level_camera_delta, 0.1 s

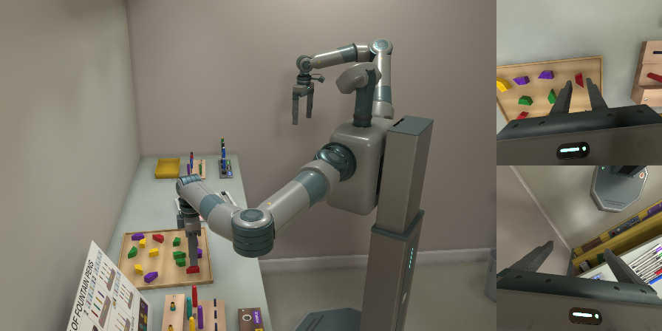R 258 582 2021, 0 100 0, -56 0 -83, 128. L -178 828 1226, 0 100 0, 21 0 -98, 36. Base. Camera 886, 0 38 93, 100 0 0

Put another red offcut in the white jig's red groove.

R500500500500500500500 L500504500500500500500 B500500500
